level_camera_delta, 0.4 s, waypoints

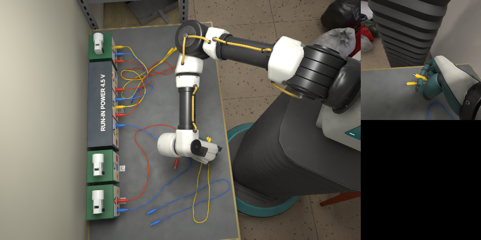R 105 1024 216, 15 92 37, 91 1 -41, 0, tips 18 36 106, 19 56 107, 7 45 63, -10 42 56, -22 42 51. Base. Camera 1094, 0 96 29, 100 0 0

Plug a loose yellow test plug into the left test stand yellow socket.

R466499469513549513500t501511494i502490494m500500500r500500500l500500500 B500500500
